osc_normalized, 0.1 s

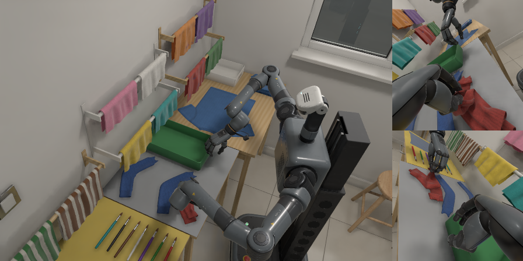R 418 -117 119, 10 6 -99, 88 45 11, 31, tips 17 24 123, 26 71 125, 6 72 125, -15 71 121. L 526 155 84, 1 -18 -98, 3 98 -17, 0, tips 18 -45 120, 25 -61 125, 6 -60 125, -13 -53 121. Base. Camera 465 1039 1346, 4 -73 -68, -99 -12 7

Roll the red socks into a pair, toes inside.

[0.034, 0.086, -0.021, 0.011, -0.012, 0.056, 0.48, -0.001, -0.043, 0.010, 0.000, 0.010, 0.008, 0.000, 0.004, 0.008, 0.000, 0.000, 0.000, -0.001, 0.005, -0.001, -0.002, 0.011, 0.000, 1.00, 0.000, 0.000, 0.000, 0.000, 0.000, 0.000, 0.000, 0.000, 0.000, 0.000, 0.000, 0.000, 0.000, 0.000, 0.000]
